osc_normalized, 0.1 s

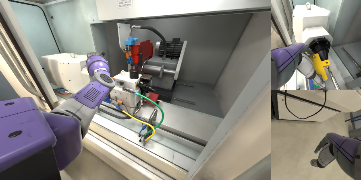R 60 -372 640, -48 4 -88, 68 -62 -39, 13, tips 14 27 125, 15 67 125, 6 43 74, -10 40 66. L 487 725 1160, 52 -1 -85, 19 -97 13, 61, tips 15 6 125, 15 -95 126, 6 -45 63, -10 -43 56. Base. Head 37 31. Camera 76 54 1456, 68 52 -52, 60 -80 0

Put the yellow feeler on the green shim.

[0.000, 0.000, 0.000, 0.000, 0.000, 0.000, 0.73, 0.000, 0.000, 0.000, 0.000, 0.000, 0.000, 0.000, 0.000, 0.000, 0.000, 0.000, 0.000, -0.001, 0.001, -0.065, 0.000, 0.000, 0.000, 0.04, 0.000, 0.000, 0.000, 0.000, 0.000, 0.000, 0.000, 0.000, 0.000, 0.000, 0.000, 0.000, 0.000, 0.000, 0.000, 0.000, 0.000]
